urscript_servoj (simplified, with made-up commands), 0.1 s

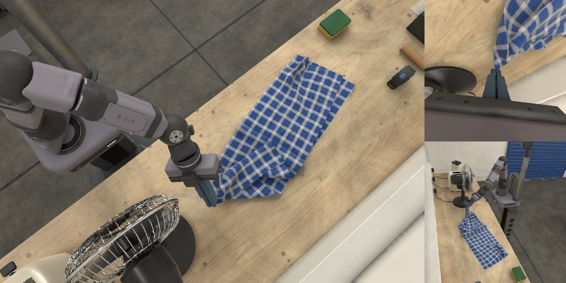R joints -42 12 116 -50 37 124, 490 214 73, 60 -9 -80, 59 73 36, 2. Torso joints 755. Camera 536 183 926, -20 16 -97, 63 78 0
servoj([-0.7268, 0.2169, 2.0243, -0.8760, 0.6446, 2.1606])
rq_move(250)
set_torso([0.755])

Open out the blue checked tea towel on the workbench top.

servoj([-0.6873, 0.2668, 2.0654, -0.9548, 0.6150, 2.3284])
rq_move(255)
